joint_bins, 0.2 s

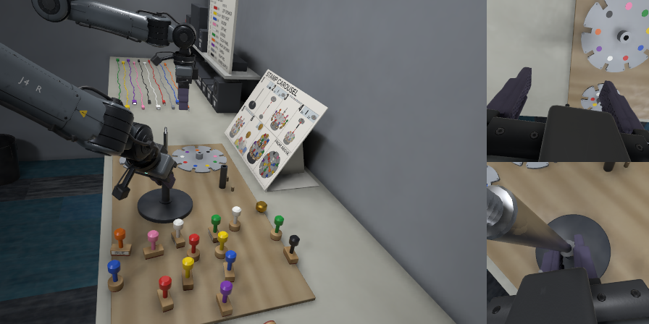R joints -22 33 -30 92 -24 -15 1, 247 -148 89, 31 54 -78, 86 -50 0, 19. L joints -21 2 -5 108 -1 -86 6, 304 222 170, 0 0 -100, 0 -100 0, 94. Torso joints 697. Base. Camera 246 -852 537, 23 85 -48, 97 -20 11

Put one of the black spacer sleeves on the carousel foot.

128 128 128 128 128 128 128 102 128 128 128 128 128 128 128 255 128 128 128 128
